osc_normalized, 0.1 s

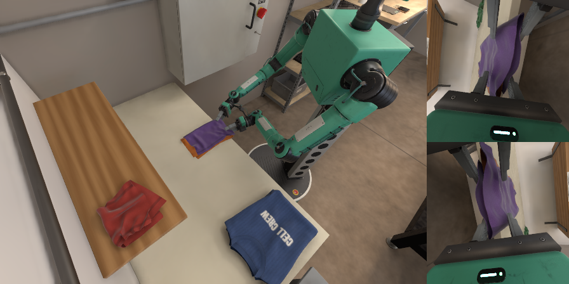R 540 -121 786, 58 75 -32, 29 19 94, 42. L 490 -41 786, 92 22 -32, -28 -19 -94, 42. Base. Camera 702 748 1776, -9 -58 -81, -99 9 5

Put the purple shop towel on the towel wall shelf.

[-0.003, -0.001, 0.007, 0.000, 0.000, 0.000, 0.23, -0.003, -0.001, 0.007, 0.000, 0.000, 0.000, 0.23, 0.000, 0.000, 0.000]
